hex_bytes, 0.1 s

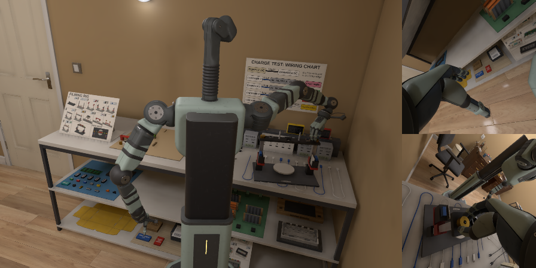R 635 613 1381, 1 100 1, -79 1 -61, 20, tips 12 23 104, 20 55 105, 5 56 105, -9 36 47. L -262 1092 1210, 2 100 1, 3 1 -100, 81, tips 13 10 103, 18 -89 104, 3 -90 105, -11 -90 102. Base. Camera 1620, 1 40 92, 100 -3 0

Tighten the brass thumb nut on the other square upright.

8067FC8017FE8027D7EFA7EE7AD82080B82E80E80282F80F800800800800800800800800800000800800800800800800800800800800800800800800800
